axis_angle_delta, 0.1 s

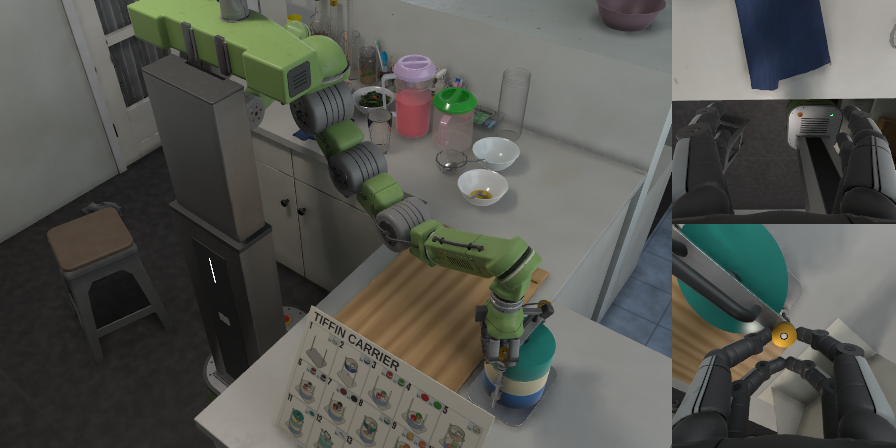R -46 -767 203, 0 0 -100, -74 -67 0, 23, tips 18 -19 147, 18 20 147, -18 7 142, -18 -5 142. L 459 263 151, 0 0 -100, 0 -100 0, 126, tips 18 74 147, 18 -74 147, -18 -74 147, -18 74 147. Base. Camera -818 -1088 1253, 54 52 -66, 66 -75 -5

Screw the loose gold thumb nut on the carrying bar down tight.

right position: -0.1 -0.2 0.0; rotation: 0.01 0.00 1.00 6.5; gripper: 2.3; thumb: 0.0 -0.1 0.0; index: 0.0 0.1 0.0; middle: 0.0 0.1 0.0; ring: 0.0 -0.1 0.0
left position: 0.0 0.0 0.0
base: 0.0 0.0 0.0
